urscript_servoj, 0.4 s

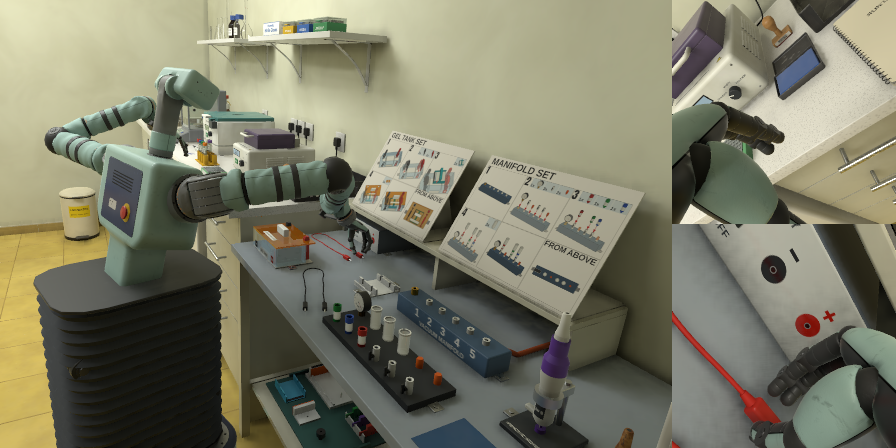R joints 106 60 -108 96 76 -70 103, 627 -246 22, -4 -17 -99, 98 -21 0, 22, tips 13 22 104, 17 56 105, 4 58 105. L joints -55 77 93 126 128 -89 43, 326 456 246, 0 0 -100, -100 0 0, 81, tips 13 10 103, 18 -89 104, 3 -90 105. Torso joints 160. Base. Camera -448 -1243 596, 66 68 -32, 73 -68 5
servoj([1.8532, 1.0451, -1.8817, 1.6683, 1.3332, -1.2211, 1.8045]) # right
rq_move(185) # right
set_thumb([0.013, 0.022, 0.104]) # right
set_index([0.017, 0.056, 0.105]) # right
set_middle([0.004, 0.058, 0.105]) # right
servoj([-0.9567, 1.3384, 1.6302, 2.2050, 2.2282, -1.5585, 0.7512]) # left
rq_move(0) # left
set_thumb([0.013, 0.010, 0.103]) # left
set_index([0.018, -0.089, 0.104]) # left
set_middle([0.003, -0.090, 0.105]) # left
set_torso([0.160])
set_base([0.000, 0.000, 0.0000])

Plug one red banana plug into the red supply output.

servoj([1.8374, 1.0377, -1.8828, 1.6658, 1.3131, -1.2154, 1.8178]) # right
set_thumb([0.013, 0.021, 0.104]) # right
set_index([0.018, 0.057, 0.105]) # right
set_middle([0.004, 0.056, 0.105]) # right
